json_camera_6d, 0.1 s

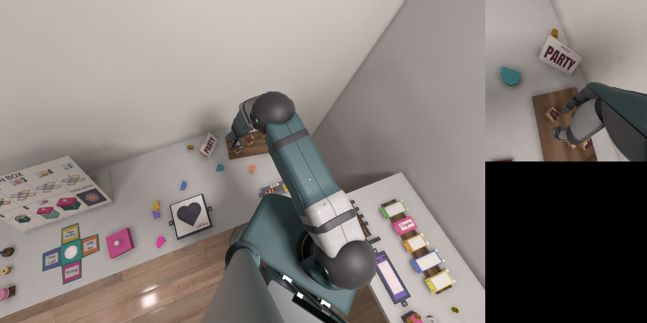R -21 -79 1012, 33 52 79, -63 -49 60, 18, tips 15 24 124, 15 70 126, 6 44 74. Base. Head 31 69. Camera 984, 0 -36 -93
{"arm": {"position": [-0.021, -0.079, 1.012], "rotation": [-0.700, 0.694, -0.167, -0.633, -0.494, 0.596], "gripper": 0.018, "thumb": [0.015, 0.024, 0.124], "index": [0.015, 0.070, 0.126], "middle": [0.006, 0.044, 0.074]}, "base": [0.000, 0.000, 0.000], "head": [0.533, 1.198]}

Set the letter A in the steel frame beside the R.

{"arm": {"position": [-0.022, -0.076, 1.019], "rotation": [-0.700, 0.694, -0.167, -0.633, -0.495, 0.595], "gripper": 0.018, "thumb": [0.015, 0.023, 0.124], "index": [0.015, 0.070, 0.126], "middle": [0.006, 0.044, 0.074]}, "base": [0.000, 0.000, 0.000], "head": [0.533, 1.198]}
